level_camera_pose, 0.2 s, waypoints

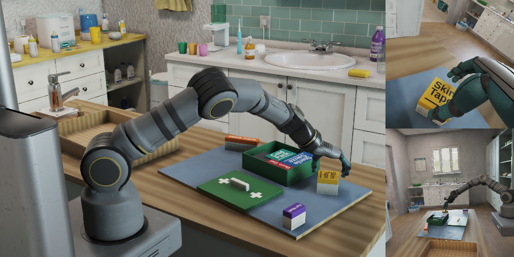R 357 585 1239, 11 93 35, 96 -1 -28, 64, tips 13 1 105, 18 78 106, 3 78 106. Base. Camera 657, -1 34 94, 100 3 0
R589646560511593535596499472064t500500500i500500500m500500500 B500500500

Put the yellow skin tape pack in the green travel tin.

R589650560511593535596499472063t499500500i500502500
